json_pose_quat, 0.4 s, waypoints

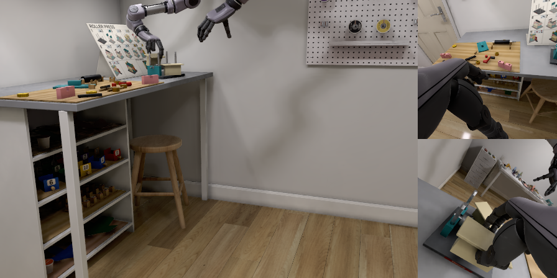R 245 -356 904, -6 10 -99, -54 84 12, 43, tips 14 19 124, 23 76 126, 5 77 125, -12 43 56, -28 41 51. L 159 199 1003, -11 -40 -91, -98 21 3, 96, tips 15 12 123, 26 -105 124, 5 -106 125, -16 -106 122, -40 -102 103. Base. Camera 850 1717 998, -39 -89 -24, -92 40 -1
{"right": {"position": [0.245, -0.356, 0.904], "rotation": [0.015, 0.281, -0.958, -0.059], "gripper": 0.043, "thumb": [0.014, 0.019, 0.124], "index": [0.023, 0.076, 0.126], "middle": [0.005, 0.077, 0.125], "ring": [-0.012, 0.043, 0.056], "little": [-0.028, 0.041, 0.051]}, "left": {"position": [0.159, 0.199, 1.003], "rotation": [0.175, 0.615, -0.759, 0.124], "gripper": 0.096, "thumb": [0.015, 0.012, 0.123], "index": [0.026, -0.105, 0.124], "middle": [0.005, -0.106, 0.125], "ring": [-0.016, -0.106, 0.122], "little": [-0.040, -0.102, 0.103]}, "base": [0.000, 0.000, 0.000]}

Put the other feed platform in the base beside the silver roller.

{"right": {"position": [0.245, -0.357, 0.899], "rotation": [0.014, 0.280, -0.958, -0.057], "gripper": 0.027, "thumb": [0.015, 0.034, 0.122], "index": [0.023, 0.067, 0.124], "middle": [0.005, 0.067, 0.123], "ring": [-0.012, 0.043, 0.055], "little": [-0.028, 0.041, 0.050]}}
